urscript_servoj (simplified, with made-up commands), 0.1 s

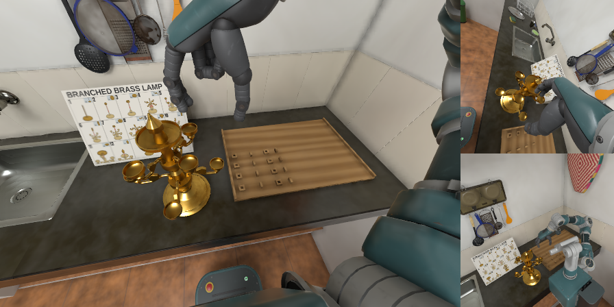R joints 122 47 -65 120 120 -82 27, 323 -23 418, 0 0 -100, 51 86 0, 70, tips 14 4 124, 24 89 125, 7 89 125, -10 40 66, -21 39 59. Torso joints 723. Base. Head -10 50. Camera 128 -17 544, 63 -11 -77, -18 -98 0
servoj([2.1249, 0.8177, -1.1418, 2.0970, 2.0861, -1.4390, 0.4734])
rq_move(69)
set_thumb([0.014, 0.004, 0.124])
set_index([0.024, 0.089, 0.125])
set_middle([0.007, 0.089, 0.125])
set_ring([-0.010, 0.040, 0.066])
set_little([-0.021, 0.039, 0.059])
set_torso([0.723])
set_base([0.000, 0.000, 0.0000])
set_head([-0.1760, 0.8732])

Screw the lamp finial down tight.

servoj([2.1189, 0.8204, -1.1422, 2.1009, 2.0842, -1.4337, 0.4731])
rq_move(71)
set_index([0.024, 0.090, 0.126])
set_middle([0.007, 0.090, 0.125])
